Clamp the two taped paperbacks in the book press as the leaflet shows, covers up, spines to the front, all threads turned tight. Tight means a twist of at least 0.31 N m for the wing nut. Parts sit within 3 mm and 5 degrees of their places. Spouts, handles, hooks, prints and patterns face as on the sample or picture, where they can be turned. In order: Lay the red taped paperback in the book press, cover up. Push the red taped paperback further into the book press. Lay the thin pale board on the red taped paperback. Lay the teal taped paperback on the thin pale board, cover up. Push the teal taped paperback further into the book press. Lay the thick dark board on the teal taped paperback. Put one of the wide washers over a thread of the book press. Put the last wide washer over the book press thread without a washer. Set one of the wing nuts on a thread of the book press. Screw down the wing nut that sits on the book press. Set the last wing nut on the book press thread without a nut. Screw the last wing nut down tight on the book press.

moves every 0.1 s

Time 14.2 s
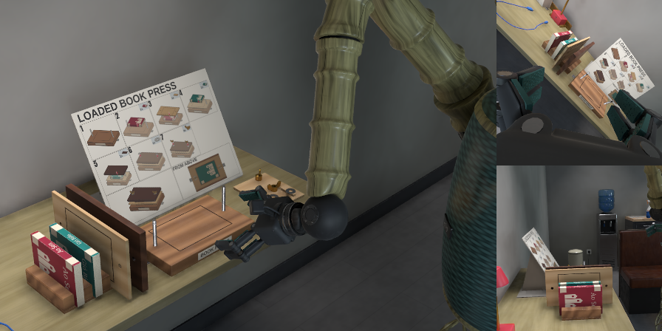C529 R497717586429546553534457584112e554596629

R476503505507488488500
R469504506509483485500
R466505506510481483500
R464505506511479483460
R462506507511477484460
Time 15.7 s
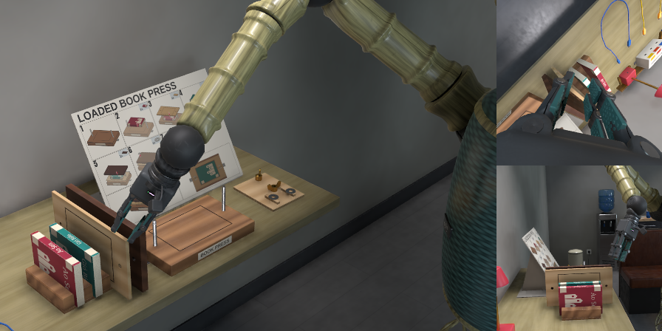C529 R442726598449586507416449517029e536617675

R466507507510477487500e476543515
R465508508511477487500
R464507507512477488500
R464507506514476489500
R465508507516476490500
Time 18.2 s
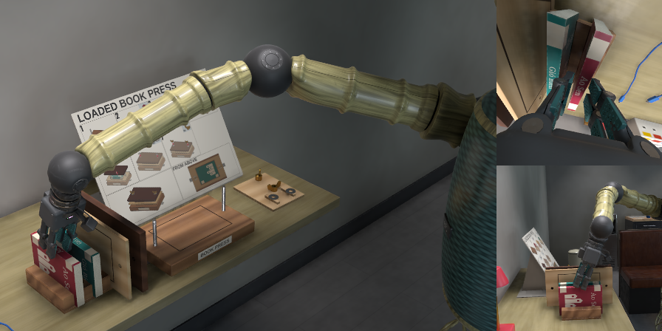C529 R399749611473593526430500428029e513662657

R497510502
R499506501
hold
hold
R500499500500500500471
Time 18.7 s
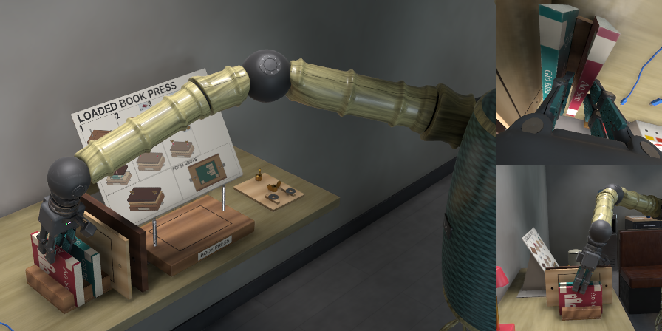C529 R398752612473593526430500428029e513664657

hold
hold
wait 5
R501499499
hold
hold
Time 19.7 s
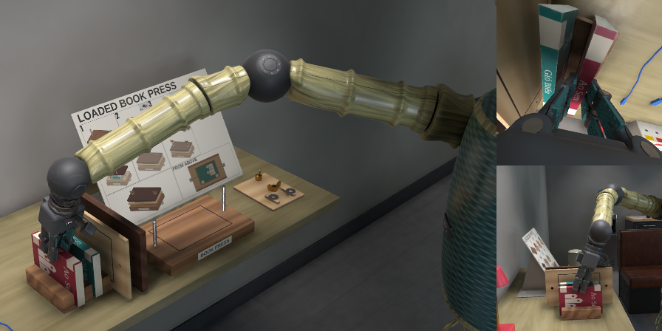C529 R398752612473593526430500428019e513664657

hold
R500489499
R500477499500500501500
R501465500499502503500
R503459501499504507500e509468509
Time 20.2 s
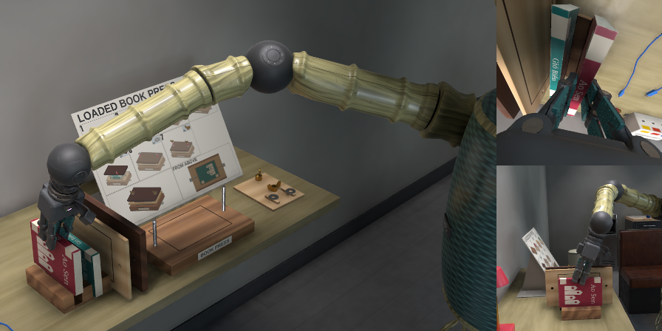C529 R398741612471592526429497430019e514659658

R506460502498506512500e513459514
R512465504497508514500
R518469506497509515500
R522471509498510515500
R527473510498510515500
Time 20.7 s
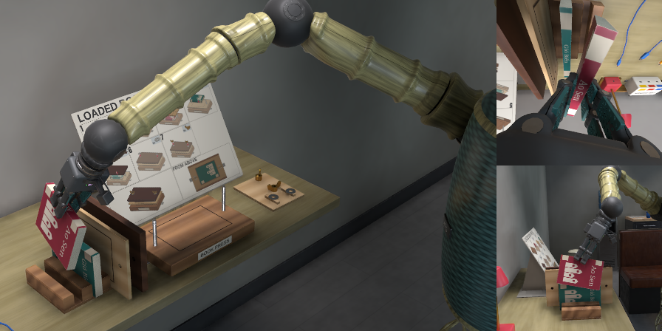C529 R407723615450581530423473442019e523636667

R530474512498510515500
R533475513498510515500
R536478514499510515500
R537481515499511515500
R538483516499511515500
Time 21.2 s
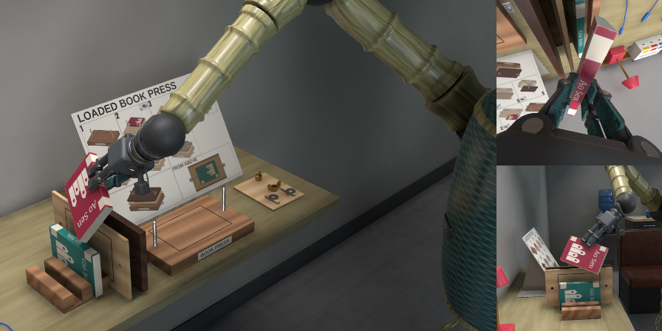C529 R424712622435566538425451456019e538614672

R539486517499512515500
R540490517499512515500
R540495517499512514500
R540499516499512514500
R540504516500513515500
